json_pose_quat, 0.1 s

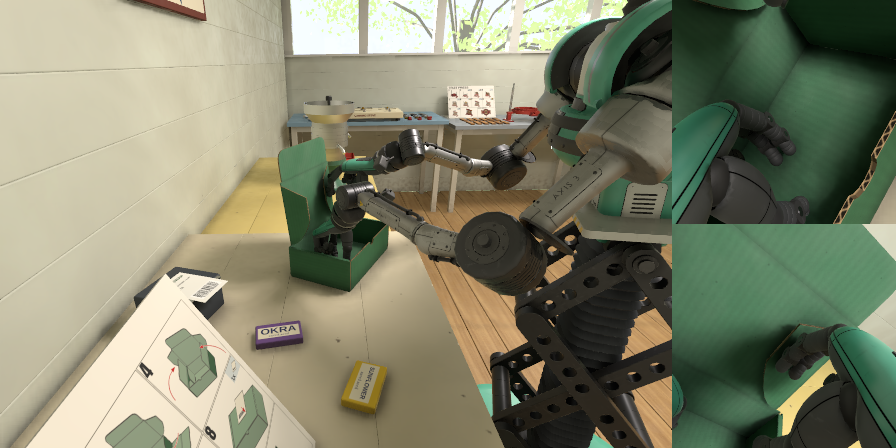R 548 -65 146, 35 -8 -93, 91 -19 36, 61, tips 15 8 124, 23 83 126, 6 85 125, -10 40 66, -21 39 60. L 528 37 19, -5 3 -100, -79 61 6, 37, tips 15 -21 124, 24 -74 126, 6 -72 125, -10 -40 66, -22 -39 60. Base. Camera 253 805 470, 32 -86 -40, -94 -34 -1
{"right": {"position": [0.548, -0.065, 0.146], "rotation": [0.143, 0.761, 0.622, 0.114], "gripper": 0.061, "thumb": [0.015, 0.008, 0.124], "index": [0.023, 0.083, 0.126], "middle": [0.006, 0.085, 0.125], "ring": [-0.010, 0.040, 0.066], "little": [-0.021, 0.039, 0.060]}, "left": {"position": [0.528, 0.037, 0.019], "rotation": [0.017, 0.442, -0.896, -0.024], "gripper": 0.037, "thumb": [0.015, -0.021, 0.124], "index": [0.024, -0.074, 0.126], "middle": [0.006, -0.072, 0.125], "ring": [-0.010, -0.040, 0.066], "little": [-0.022, -0.039, 0.060]}, "base": [0.000, 0.000, 0.000]}

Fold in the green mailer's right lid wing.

{"right": {"position": [0.577, -0.067, 0.138], "rotation": [0.163, 0.720, 0.659, 0.148], "gripper": 0.062, "index": [0.024, 0.085, 0.126], "ring": [-0.010, 0.041, 0.065]}, "left": {"position": [0.526, 0.041, 0.001], "rotation": [0.026, 0.443, -0.895, -0.044], "gripper": 0.045, "index": [0.024, -0.082, 0.127], "middle": [0.007, -0.079, 0.127], "ring": [-0.010, -0.041, 0.066], "little": [-0.021, -0.039, 0.059]}}
